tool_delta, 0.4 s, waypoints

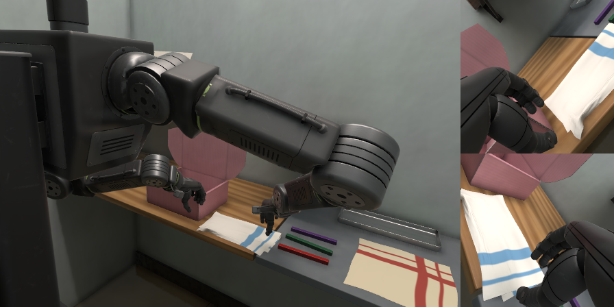R 132 437 743, -3 98 19, -12 -19 97, 37, tips 13 14 104, 17 64 105, 3 64 105, -10 65 102, -23 66 92. L -82 427 825, 13 97 23, -66 26 -71, 33, tips 13 -17 104, 18 -62 105, 3 -62 105, -11 -62 102, -23 -64 92. Base. Camera 528, 2 29 96, 100 -7 0

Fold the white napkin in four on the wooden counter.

R492530527509508445500t500500500i500500500m500500500r500500500l501500500 L500500500500500500499t500501500i500500500m500500500r500499500l499500500 B500500500
